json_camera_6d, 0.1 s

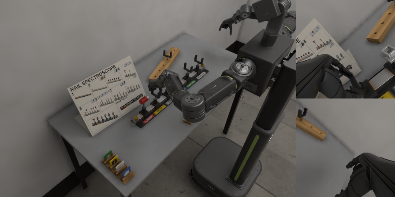R 546 -475 1748, 1 71 71, -73 -48 49, 51, tips 13 -4 105, 12 83 106, 6 36 62, -8 34 55, -18 32 50. L 43 -38 1423, 0 70 71, 74 48 -47, 39, tips 14 -5 105, 13 -75 105, 5 -38 53, -8 -36 47, -18 -35 43. Base. Camera 1113, -1 -71 -71
{"right": {"position": [0.546, -0.475, 1.748], "rotation": [-0.679, 0.521, -0.517, -0.734, -0.475, 0.485], "gripper": 0.051, "thumb": [0.013, -0.004, 0.105], "index": [0.012, 0.083, 0.106], "middle": [0.006, 0.036, 0.062], "ring": [-0.008, 0.034, 0.055], "little": [-0.018, 0.032, 0.050]}, "left": {"position": [0.043, -0.038, 1.423], "rotation": [0.676, -0.525, 0.517, 0.737, 0.483, -0.473], "gripper": 0.039, "thumb": [0.014, -0.005, 0.105], "index": [0.013, -0.075, 0.105], "middle": [0.005, -0.038, 0.053], "ring": [-0.008, -0.036, 0.047], "little": [-0.018, -0.035, 0.043]}, "base": [0.000, 0.000, 0.000]}

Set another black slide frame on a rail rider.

{"right": {"position": [0.547, -0.475, 1.748], "rotation": [-0.679, 0.521, -0.517, -0.734, -0.475, 0.485], "gripper": 0.051, "thumb": [0.013, -0.005, 0.105], "index": [0.013, 0.082, 0.105], "middle": [0.006, 0.037, 0.062], "ring": [-0.008, 0.034, 0.055], "little": [-0.018, 0.032, 0.049]}, "left": {"position": [0.043, -0.038, 1.424], "rotation": [0.676, -0.525, 0.517, 0.737, 0.482, -0.473], "gripper": 0.039, "thumb": [0.013, -0.004, 0.105], "index": [0.013, -0.076, 0.105], "middle": [0.005, -0.038, 0.053], "ring": [-0.008, -0.036, 0.047], "little": [-0.018, -0.035, 0.042]}, "base": [0.000, 0.000, 0.000]}
